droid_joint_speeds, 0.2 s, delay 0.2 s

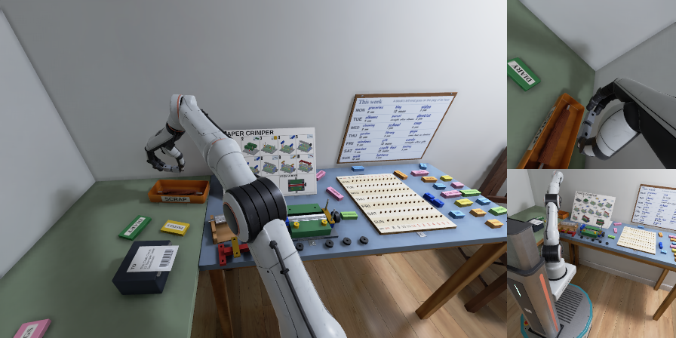R joints -26 41 42 0 73 -77, 740 414 152, 26 -6 -96, 27 96 1, 66, tips 21 22 176, 34 109 178, 9 110 178, -14 61 79, -31 60 72. Torso joints 290. Base. Camera 31 149 577, 84 -9 -54, -11 -99 0

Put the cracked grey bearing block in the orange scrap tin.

[0.01, 0.16, 0.03, 0.21, -0.09, -0.34, 0.62, 0.000, 0.000, 0.000, 0.000, 0.000, 0.000, 0.000, 0.000, 0.000, 0.000, 0.000, 0.000, 0.000, 0.000, 0.000, 0.000, 0.000, 0.000, 0.00]
